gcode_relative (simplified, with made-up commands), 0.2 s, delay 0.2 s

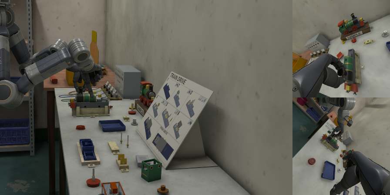R 471 -217 201, 30 14 -94, 21 96 21, 72, tips 15 -12 123, 15 106 124, 6 43 74, -10 40 67, -21 39 60. L 450 98 134, 0 0 -100, -87 -50 0, 13, tips 15 -32 124, 24 -61 125, 6 -60 125, -10 -43 56, -22 -42 51. Base. Camera 269 -1730 517, 27 94 -22, 96 -27 5

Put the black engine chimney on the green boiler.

T1 G91 G1 X0.0 Y0.0 Z0.0 A0.0 B0.0 C0.0 S71.6
T2 G91 G1 X0.3 Y0.7 Z1.0 A0.0 B0.0 C0.0 S0.2
T2 M100 (thumb) 1.4 -3.9 -1.5
T2 M100 (middle) 0.1 1.2 -0.2
